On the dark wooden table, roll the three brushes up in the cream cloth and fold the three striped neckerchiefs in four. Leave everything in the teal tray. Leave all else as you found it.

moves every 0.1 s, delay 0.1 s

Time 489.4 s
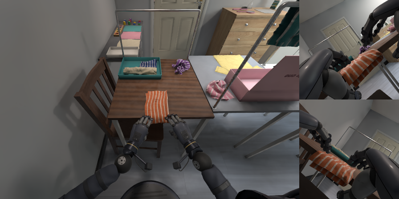C548 R526641328466562571473421556070t515504625i521589626m504589626r487589622l473588610e586625210 L499644328532562572474579444069t515495624i521411625m504411625r487411622l473411609e412630232 E496548

R499503504501500501500t500498500i500502500m500502500r500502500l499505498 L501502505501500499500t500503500i500497500m500497500r500497500l499495498
R499505508503500501500t500497500i500503500m500503500r500503500l499506498 L502504509502500498500t500504500i500496500m500496500r500496500l499494498
R499507510503499501500 L502505512503500498500t500505500i500495500m500495500r500495500l499493498
R499507510502499501500t500497500i500503500m500503500r500503500l499506498 L503505512503501499500
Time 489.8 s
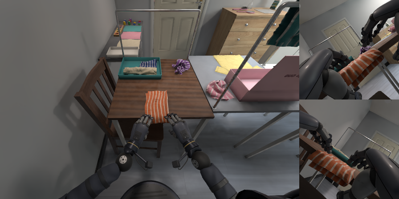C548 R526642330465559572474420553074t515503625i521591626m504591626r487591622l473591609e586626213 L499645331534560573475580446075t515498624i521408625m504408625r487408622l473408608e414631232 E496548

R499506510503499502500 L503505511503501499500t500505500i500496500m500495500r500495500l500495498
R498506510t500499500i500501500l500502499 L503504510502501499500
R498504512 L503503512
R497501514501500500500i500501500 L503500514
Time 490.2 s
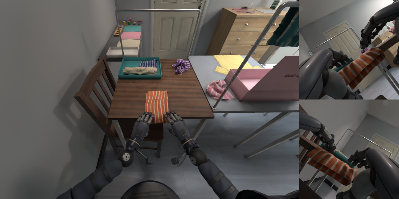C548 R525645335463556574475417550078t515500625i521593626m504593626r487594622l473595607e589627219 L500647336535556575476583449086t515504624i521403625m504403625r487402622l472402606e416631236 E496548

R497500515t501504501i500499500m500499500 L503499515501500500500
R497500514t500501500m500500499 L503500515
R497500514t500504500m500499500 L504500514
R496499514t500499500r500499500l500499501 L504499514
